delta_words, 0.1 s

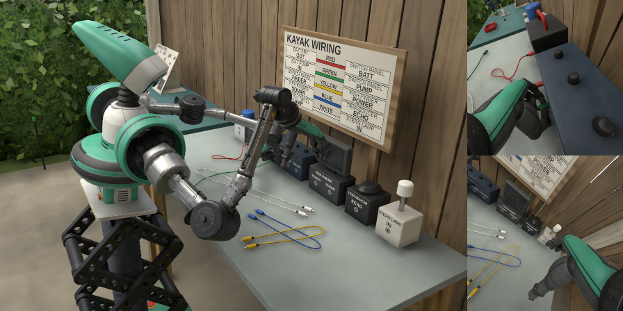R 181 485 1020, 0 100 0, 88 0 48, 96, tips 15 -12 123, 21 106 124, 4 106 125, -13 107 122, -28 104 102. L 177 776 1605, 35 93 10, 54 -12 -83, 1, tips 16 -36 105, 18 -58 107, 7 -46 62, -10 -43 56, -22 -42 51. Base. Camera 805, 0 42 91, 100 1 0

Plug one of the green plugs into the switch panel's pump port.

R right 1 down 1 tipaway 0 L left 4 up 1 near 2 cw 1 close 1t505480488i505521486m500500500r499500500l500500500 B500500500
